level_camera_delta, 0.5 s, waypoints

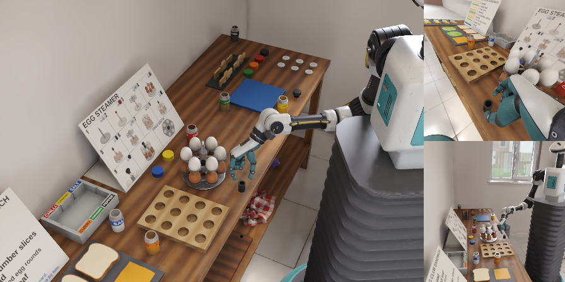R 93 1207 1157, 3 90 -44, -100 0 -6, 25, tips 15 19 125, 15 74 126, 7 44 74, -10 40 66, -21 39 60. Base. Camera 1268, -1 67 74, 100 1 0

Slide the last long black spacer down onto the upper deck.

R499527492501500501499t500500500i500500500m500500500r500499499l500500500 B500500500
